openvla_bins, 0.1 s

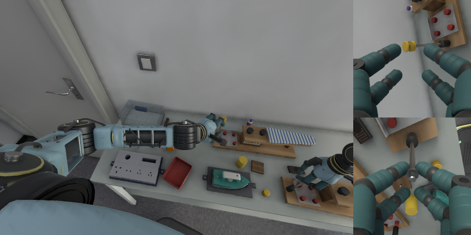R 489 229 591, -7 58 81, -55 66 -52, 6, tips 19 -10 131, 19 12 131, -19 10 131, -19 -10 131. L 160 39 623, 62 -7 78, -29 90 31, 25, tips 19 21 131, 19 -21 131, -19 -21 131, -19 21 131. Base. Head 23 52. Camera 1569, 0 -62 -79

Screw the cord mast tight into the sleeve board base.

129 127 129 128 137 140 8 128 126 128 128 129 128 128 127 128 128 129 128 128 128 128 128 128 128 59 128 128 128 128 128 128 128 128 128 128 128 128 128 128 128 128 128
